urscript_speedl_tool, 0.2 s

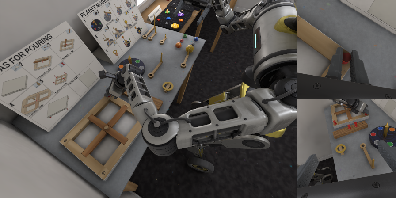R 168 341 663, -55 46 -70, -78 1 62, 110. L -214 555 400, -66 75 10, 15 0 99, 15. Base. Camera 604, -2 84 54, 100 2 0

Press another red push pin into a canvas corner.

speedl(in_tool([0.000, 0.000, 0.000, 0.00, 0.00, 0.00]), a=5) # right
rq_move(0) # right
speedl(in_tool([0.009, 0.002, -0.008, 0.00, 0.00, 0.00]), a=5) # left
rq_move(255) # left
set_base([0.000, 0.000, 0.00])
